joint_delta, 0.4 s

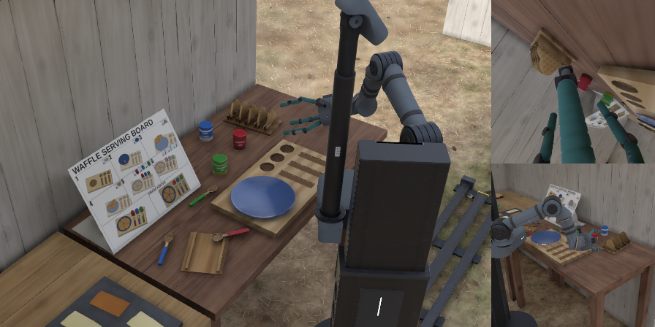R joints 43 -65 59 103 91 72 -78, 557 301 98, 13 92 -36, -27 -32 -91, 106. Torso joints 739. Base. Camera -1511 322 1468, 79 5 -61, 7 -100 0

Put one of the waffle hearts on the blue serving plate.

R484515638360648580452500 T504 B500500500
